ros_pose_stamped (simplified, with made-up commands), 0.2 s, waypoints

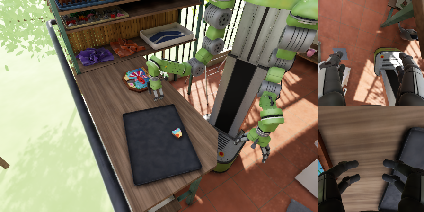R 439 -344 43, 0 -1 -100, 36 93 -1, 51, tips 18 -34 133, 18 33 133, -18 34 133, -18 -34 133. L 396 290 39, 0 0 -100, 0 -100 0, 126, tips 18 74 147, 18 -74 147, -18 -74 147, -18 74 147. Base. Camera 1077 291 872, -51 -48 -72, -68 73 -1
right_pose: {position: {x: 0.4391, y: -0.3439, z: 0.0429}, orientation: {x: -0.181, y: -0.984, z: 0.006, w: 0.000}}
right_gripper: {position: 0.0509}
right_thumb: {thumb_x: 0.0178, thumb_y: -0.0337, thumb_z: 0.1330}
right_index: {index_x: 0.0184, index_y: 0.0332, index_z: 0.1325}
right_middle: {middle_x: -0.0184, middle_y: 0.0337, middle_z: 0.1328}
right_ring: {ring_x: -0.0184, ring_y: -0.0338, ring_z: 0.1328}
left_pose: {position: {x: 0.3960, y: 0.2905, z: 0.0390}, orientation: {x: -1.000, y: 0.000, z: 0.001, w: 0.001}}
left_gripper: {position: 0.1261}
left_thumb: {thumb_x: 0.0184, thumb_y: 0.0740, thumb_z: 0.1466}
left_index: {index_x: 0.0184, index_y: -0.0741, index_z: 0.1465}
left_middle: {middle_x: -0.0184, middle_y: -0.0741, middle_z: 0.1465}
left_ring: {ring_x: -0.0184, ring_y: 0.0741, ring_z: 0.1465}
base: {forward: 0.0000, left: 0.0000, turn_left: 0.000}

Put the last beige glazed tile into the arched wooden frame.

right_pose: {position: {x: 0.4643, y: -0.2831, z: 0.0420}, orientation: {x: 0.019, y: -1.000, z: 0.002, w: 0.002}}
right_thumb: {thumb_x: 0.0179, thumb_y: -0.0337, thumb_z: 0.1331}
right_index: {index_x: 0.0184, index_y: 0.0335, index_z: 0.1326}
right_middle: {middle_x: -0.0184, middle_y: 0.0340, middle_z: 0.1328}
right_ring: {ring_x: -0.0184, ring_y: -0.0341, ring_z: 0.1329}
left_pose: {position: {x: 0.3960, y: 0.2906, z: 0.0389}, orientation: {x: -1.000, y: 0.000, z: 0.001, w: 0.000}}
base: {forward: 0.0002, left: 0.0001, turn_left: 0.000}
